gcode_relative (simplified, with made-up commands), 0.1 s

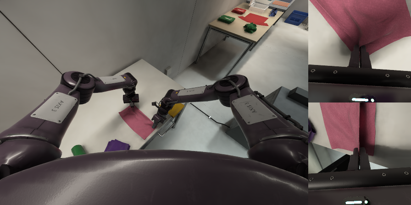R 379 0 904, -41 39 -82, 59 -57 -57, 2. L 550 173 904, -6 6 -100, -13 99 7, 2. Base. Head 0 58. Camera 127 0 1641, 52 0 -85, 0 -100 0

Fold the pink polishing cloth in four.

T1 G91 G1 X0.1 Y-0.3 Z-0.7 A0.2 B0.2 C0.0 S3.0
T2 G91 G1 X-0.3 Y-0.5 Z-0.8 A-0.2 B-0.2 C-0.4 S3.3
